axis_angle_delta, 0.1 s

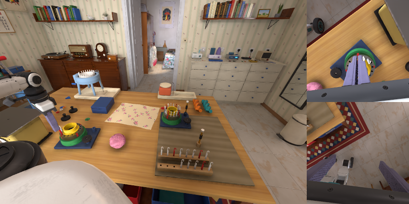R 433 -250 384, 0 0 -100, 0 -100 0, 128. L 98 737 133, 0 0 -100, -22 98 0, 3. Base. Head 46 32. Camera 133 64 569, 59 61 -52, 72 -70 0

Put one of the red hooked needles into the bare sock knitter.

right position: 0.0 0.0 0.0
left position: 0.0 0.0 -0.5; rotation: 0.50 -0.83 -0.25 0.1; gripper: 0.0
base: 0.0 0.0 0.0
head: -0.1 0.1
